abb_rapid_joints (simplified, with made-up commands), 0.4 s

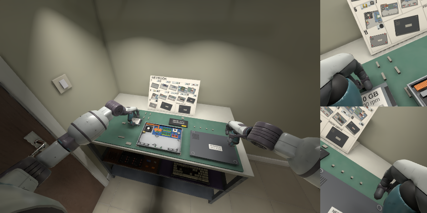R joints 60 68 -69 124 31 -63 66, 597 -280 141, 7 0 -100, 100 1 7, 16, tips 24 33 133, 26 84 136, 9 54 93. L joints 31 46 -26 94 46 -57 26, 702 346 29, -3 -21 -98, -100 0 3, 34, tips 23 -21 142, 24 -96 144, 8 -54 80. Torso joints 553. Base. Head 13 41. Camera 132 19 721, 74 17 -66, 22 -98 0
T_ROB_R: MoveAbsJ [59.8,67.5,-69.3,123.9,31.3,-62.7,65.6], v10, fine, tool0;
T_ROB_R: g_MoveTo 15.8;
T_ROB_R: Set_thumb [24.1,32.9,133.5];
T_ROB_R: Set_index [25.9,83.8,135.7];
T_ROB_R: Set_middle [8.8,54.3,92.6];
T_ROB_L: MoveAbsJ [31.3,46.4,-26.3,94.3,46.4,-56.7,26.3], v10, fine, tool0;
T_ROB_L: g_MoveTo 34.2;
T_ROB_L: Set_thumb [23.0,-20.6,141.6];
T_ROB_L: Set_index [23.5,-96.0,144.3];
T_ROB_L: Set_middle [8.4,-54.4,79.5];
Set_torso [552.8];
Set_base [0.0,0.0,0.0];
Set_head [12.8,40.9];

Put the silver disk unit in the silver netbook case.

T_ROB_R: g_MoveTo 16.1;
T_ROB_R: Set_thumb [24.1,32.5,133.5];
T_ROB_R: Set_index [25.9,83.9,135.7];
T_ROB_R: Set_middle [8.8,54.3,92.7];
T_ROB_L: MoveAbsJ [31.7,46.8,-26.1,95.1,46.7,-57.7,26.6], v30, fine, tool0;
T_ROB_L: g_MoveTo 19.2;
T_ROB_L: Set_thumb [24.2,-41.5,135.6];
T_ROB_L: Set_index [26.3,-74.8,138.2];
T_ROB_L: Set_middle [8.4,-55.4,79.0];
Set_base [0.0,-0.1,0.0];
